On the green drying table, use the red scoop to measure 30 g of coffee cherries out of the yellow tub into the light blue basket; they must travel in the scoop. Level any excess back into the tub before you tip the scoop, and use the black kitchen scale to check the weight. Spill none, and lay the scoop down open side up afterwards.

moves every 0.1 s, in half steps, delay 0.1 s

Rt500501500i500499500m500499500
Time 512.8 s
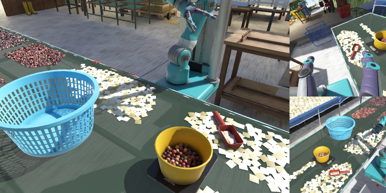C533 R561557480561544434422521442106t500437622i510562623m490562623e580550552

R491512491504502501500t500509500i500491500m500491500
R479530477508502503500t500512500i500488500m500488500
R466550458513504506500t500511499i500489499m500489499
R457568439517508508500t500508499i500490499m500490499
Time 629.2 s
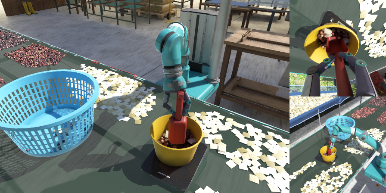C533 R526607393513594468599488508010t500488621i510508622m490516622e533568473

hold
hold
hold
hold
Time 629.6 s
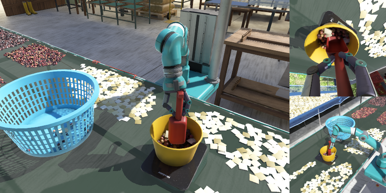C533 R526607393513594468599488508010t500488621i510508622m490516622e533568473

hold
hold
hold
hold
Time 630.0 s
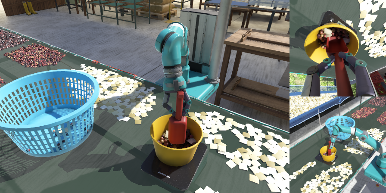C533 R526607393513594468599488508010t500488621i510508622m490516622e533568473

hold
hold
hold
hold
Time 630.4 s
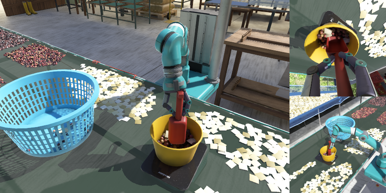C533 R526607393513594468599488508010t500488621i510508622m490516622e533568473

hold
hold
hold
hold
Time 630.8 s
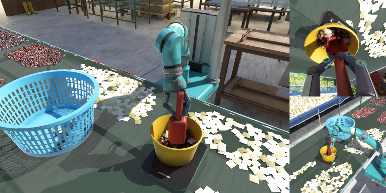C533 R526607393513594468599488508010t500488621i510508622m490516622e533568473

hold
hold
hold
hold
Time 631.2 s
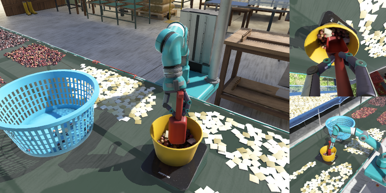C533 R526607393513594468599488508010t500488621i510508622m490516622e533568473

hold
hold
hold
hold
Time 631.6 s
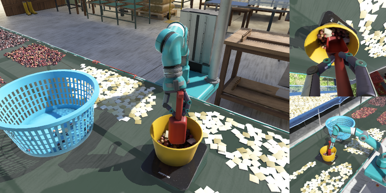C533 R526607393513594468599488508010t500488621i510508622m490516622e533568473

hold
hold
R498490498498504498500
R495480495494508499500
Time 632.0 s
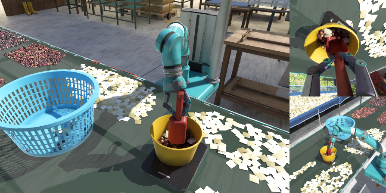C533 R526607393513594468599488507010t500488621i510508622m490516622e533568473

R492480485489512506500
R489486477484514512500
R485496476478516515500
R482504484476516513500t500519491i500495498m500474486
